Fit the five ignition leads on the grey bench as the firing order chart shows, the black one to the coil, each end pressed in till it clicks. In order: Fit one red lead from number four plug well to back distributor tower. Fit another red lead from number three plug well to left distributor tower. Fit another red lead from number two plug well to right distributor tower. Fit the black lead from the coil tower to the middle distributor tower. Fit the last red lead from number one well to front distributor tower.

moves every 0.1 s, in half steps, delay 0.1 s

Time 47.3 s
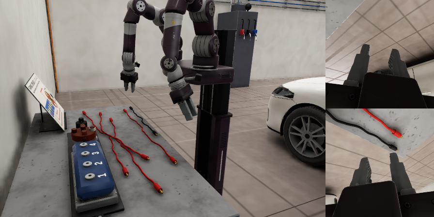C517 R450586614496590544404485522033e466464593 L530582474543589488552487585034e518460494

R462556600515456482500 L452576504487536498500
R464558594515458487500 L454576503486538499497
R468564585514456492500 L457574501484542500500
R470564572511456496500 L462572498485544502500
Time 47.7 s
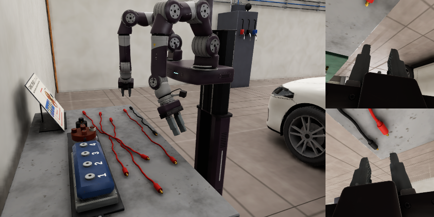C517 R441600635493586551401498490033e454478606 L520599474540585467573492568031e505478498

R476558555509462500500 L469564499487540505500
R482548538508468502500 L477550499490536506500
R489534520506478503500 L486534499494526506500
R496522509502486503500 L493520499496516505500
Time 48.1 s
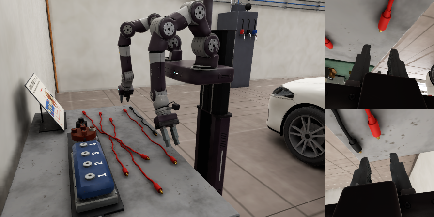C517 R437612646481583553407501464033e450493615 L514612474527582450589498545031e501494505

R499510503 L498510501498508504500
hold
hold
hold
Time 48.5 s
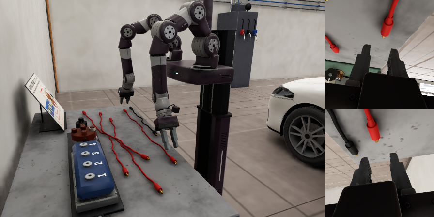C517 R436614647477582552408500460033e450496616 L513614474523582448591500541031e502497506

hold
R503498501 L503498498
hold
L504498500
R503498501
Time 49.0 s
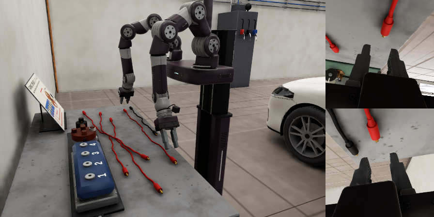C517 R436614647477582552408500460033e450496616 L513614474523582448591500541031e502497506

hold
hold
R503510498 L504510500
R505524497501498502500 L507522501
R507538496 L509536500499500498500
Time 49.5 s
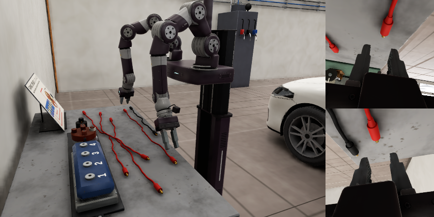C517 R436615647477582552408500460033e450497616 L513615474523582448591500541031e503498506

R506546494 L507542501
R504542495500500500500 L505540502
R503534498 L503534501
R503524501 L503524501
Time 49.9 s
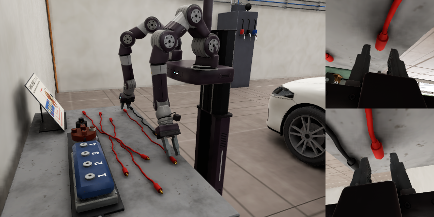C517 R437624646477582553409500459033e449507615 L515623474524582447591499541031e502507505

R503514501 L503516501
R503506501
hold
R500498500
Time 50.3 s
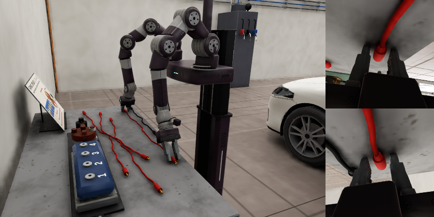C517 R438628646477582553409500459033e449511615 L515628474524582447591500541031e502511505

R500498500500500500467 L501500502500500500469
hold
hold
hold
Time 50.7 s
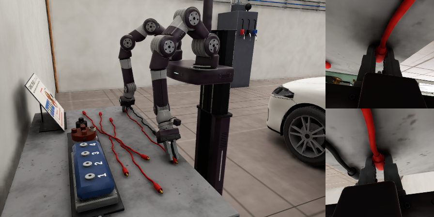C517 R437628646477582553409500459016e449511615 L515628474524582447591500541016e502511505

L502498499
hold
hold
hold
R501486497496502500500 L497486502503498505500
